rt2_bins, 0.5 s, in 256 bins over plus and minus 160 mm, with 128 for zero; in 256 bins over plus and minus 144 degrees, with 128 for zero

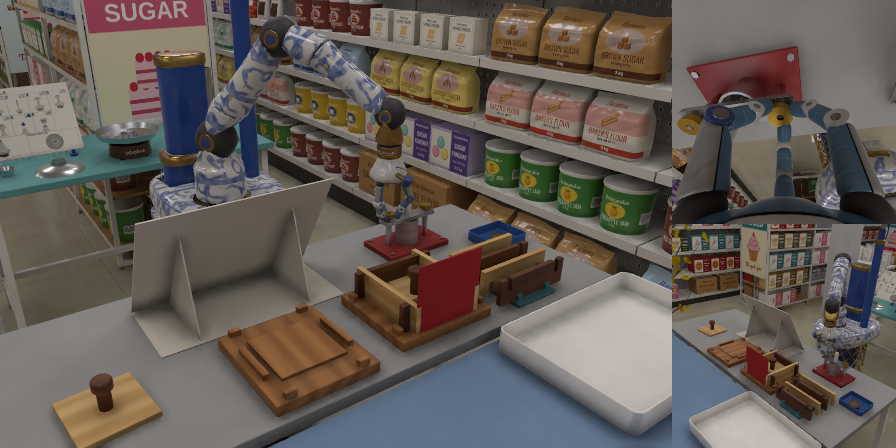R 472 264 108, -1 1 -100, -64 -77 0, 23, tips 0 -23 146, 13 8 146, -17 10 145. Base. Camera 1561 -616 700, -76 51 -41, 56 83 -1

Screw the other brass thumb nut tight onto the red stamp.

0 127 129 135 128 127 167 203 128 121 130 133 132 129 123 133 130 128 128 128
